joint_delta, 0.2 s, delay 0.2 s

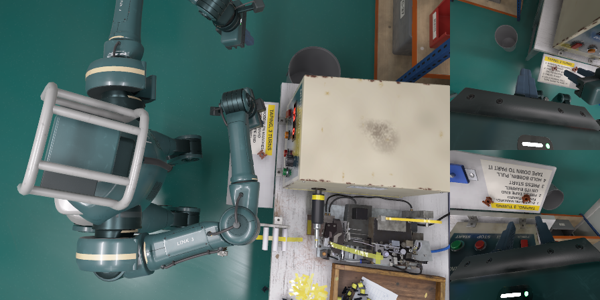R joints 100 -11 -94 85 -99 81 -98, 407 168 864, 33 9 -94, -27 96 0, 42. L joints 95 89 -67 129 92 -89 36, 381 353 969, 45 -4 -89, -7 -100 0, 0. Torso joints 257. Base. Camera 315 -126 2012, 0 16 -99, 100 -1 0

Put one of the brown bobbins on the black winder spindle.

R437467438437453440489500 L500500500500500500500501 B500500500
